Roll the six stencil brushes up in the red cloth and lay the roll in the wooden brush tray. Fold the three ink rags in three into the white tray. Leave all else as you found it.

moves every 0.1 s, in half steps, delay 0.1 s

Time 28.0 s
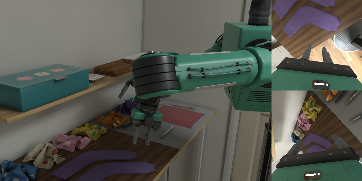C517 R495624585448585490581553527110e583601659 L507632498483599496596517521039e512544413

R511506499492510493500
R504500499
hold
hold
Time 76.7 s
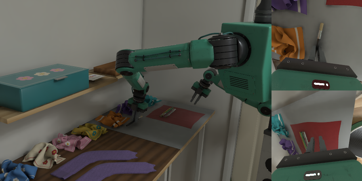C517 R598656686464591521578542454017e695639631 L505669640484598510583519448010e493565559

R535514494 L567476535511498520500e523490549
R533514495 L569480540511498518500
R524510497 L570486546509498513500
R514504496 L567490549504500507500
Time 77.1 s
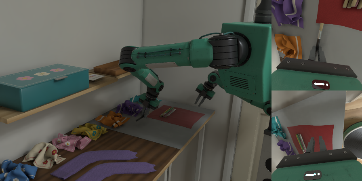C517 R605659685463591521578542454017e702638628 L520664649470594518580535452010e499565570

Re497500495 L566492551e545510560
L568494552502500501500e548510561
R501500498 L568496552e552514557
L568496552e553514554
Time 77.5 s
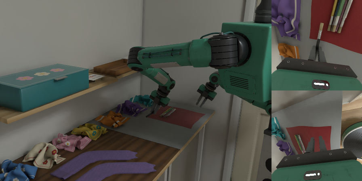C517 R606660685463591521578542454017e702638627 L535663660468593519580538452010e509567583

L567494554
L566498551
R501496498500498500500 L557500547
L550500542
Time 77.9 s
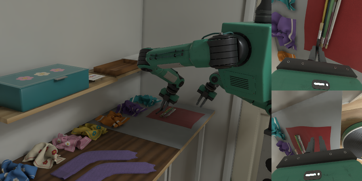C517 R606660685463591521578542454017e702638627 L550663672468593519580537452010e522571593

L541504537
L534508533e548512529
L525508527
L519508520
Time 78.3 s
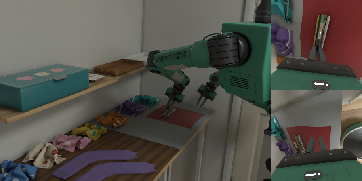C517 R606660685463591521579542455017e702638627 L557664680468593519580537453010e530573598

L513510512
L506512506
L504512501
L500510500
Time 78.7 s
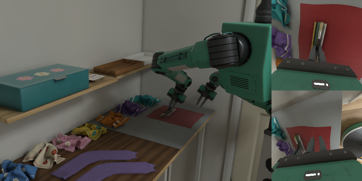C517 R606660685463591521579542455017e702638627 L561667683468593519580537453010e535575600

L499508498
L499508496
L499506496
hold
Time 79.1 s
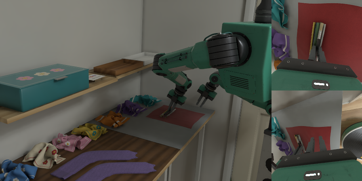C517 R606660685463591521579542455017e702638627 L561670684468593519580538453010e536577600

L501500498
hold
hold
hold
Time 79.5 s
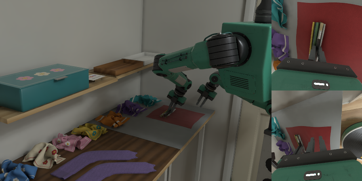C517 R606660685463591521579542455017e702638627 L561670684468593519580538453010e536577600

L499498498
L499500498
hold
L501498498499500502510
L501498498499500502505
L501498496500500500500
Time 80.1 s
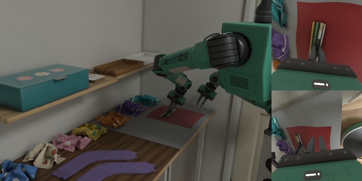C517 R606660685463591521579542455017e702638627 L561671684467593519579538452019e537578600

hold
hold
hold
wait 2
L501494498
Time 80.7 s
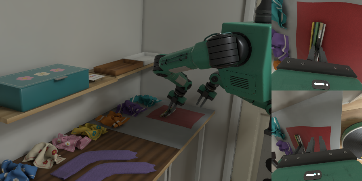C517 R606660685463591521579542455017e702638627 L561671684467593519579538452015e537578600

L501488496
L501482496
R496498499 L498476493501500498503
R489498503499500498500 L492474491497500495500
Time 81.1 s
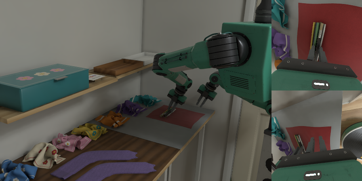C517 R606660685463591521579542455017e702638627 L561668683467593519579538452016e536577600

R477498506497500495504 L481476488495500490500
R462500514496502493500 L467484484492498485500e467488484
R450502520495502490504 L454490478489498480506
R439502523495500488500 L444494477487500475500
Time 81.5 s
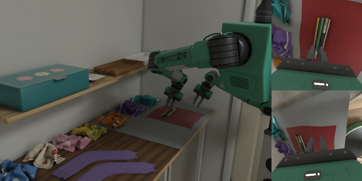C517 R598660688468593518580536453025e691638633 L554664680478597513583526451024e527573596

R433500528493500488500 L439498473485500473503
R431502527493500488500e404484540 L445500475485498474500
R433504528494500486503e403480537 L451502481487498479500
R432506530492500485500 L462504488492500485500
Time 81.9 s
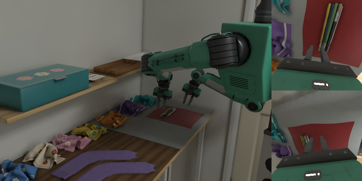C517 R585662694477596513583527452028e677636640 L543664676495600503586506450027e521575591

R430510531492500485500 L469506493496500493500
R430512531492500485500 L476508497499500498500
R432512532492500485500 L479510500
R432512532492500485500 L481510501
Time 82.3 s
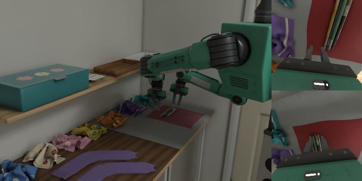C517 R569665701489599507586513450028e657629649 L536666676500600500587500450027e520577589

R435512528492500485500 L483510501
R445512523495500488500 L485510502
R457512518496500493500 L489510501
R473514515 L494510500
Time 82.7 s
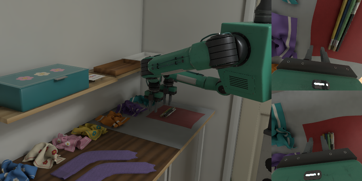C517 R556668708499600501587501450028e637617656 L532669676500600500587500450027e521579589

R483514509501500498500 L496510501
R490512505 L498510501
R493508504 L498508499
R496506501 L499504498
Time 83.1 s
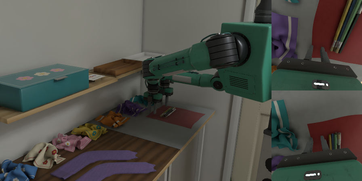C517 R552672710501600500587499450028e628610657 L531672677500600500587500450027e523581590

R496502499 L501502498
hold
hold
hold
hold
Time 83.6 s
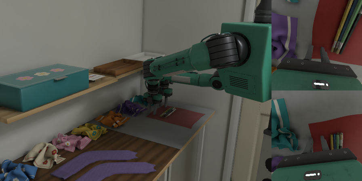C517 R551672710501600500587500450028e627609657 L531673677500600500586500450027e524581590

hold
R502498499
hold
hold
R502496499
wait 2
R501500496 L501500498
R501502496 L501502498
